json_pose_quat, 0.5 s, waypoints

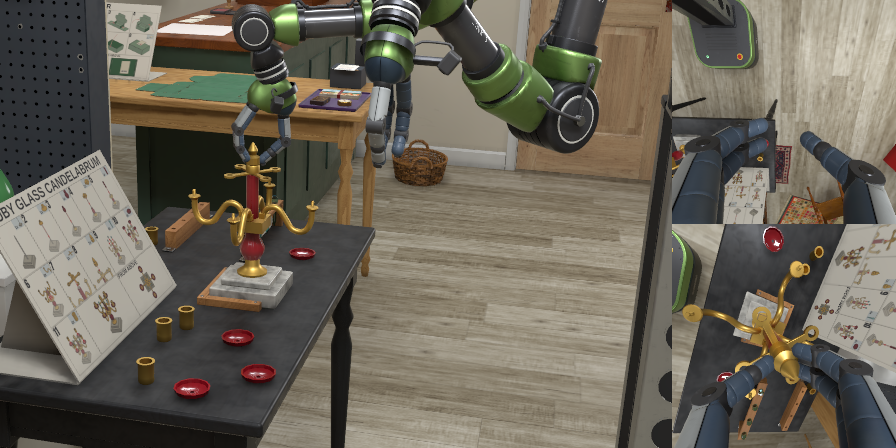R 661 -14 1017, 25 11 -96, 86 43 28, 16, tips 0 -17 144, 12 17 146, -12 15 146. L 342 524 1186, 1 -3 -100, 9 100 -3, 34, tips 0 26 146, 12 -25 146, -12 -25 147. Base. Camera 170 1724 1491, 18 -93 -32, -98 -20 3
{"right": {"position": [0.661, -0.014, 1.017], "rotation": [0.079, 0.519, 0.843, 0.116], "gripper": 0.016, "thumb": [0.000, -0.017, 0.144], "index": [0.012, 0.017, 0.146], "middle": [-0.012, 0.015, 0.146]}, "left": {"position": [0.342, 0.524, 1.186], "rotation": [0.007, 0.045, 0.999, -0.014], "gripper": 0.034, "thumb": [0.000, 0.026, 0.146], "index": [0.012, -0.025, 0.146], "middle": [-0.012, -0.025, 0.147]}, "base": [0.000, 0.000, 0.000]}

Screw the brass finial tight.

{"right": {"position": [0.663, -0.010, 1.017], "rotation": [0.154, 0.915, 0.370, 0.039], "gripper": 0.002, "thumb": [0.000, -0.008, 0.141], "index": [0.012, 0.012, 0.145], "middle": [-0.012, 0.011, 0.145]}, "left": {"index": [0.012, -0.026, 0.147], "middle": [-0.012, -0.026, 0.147]}}
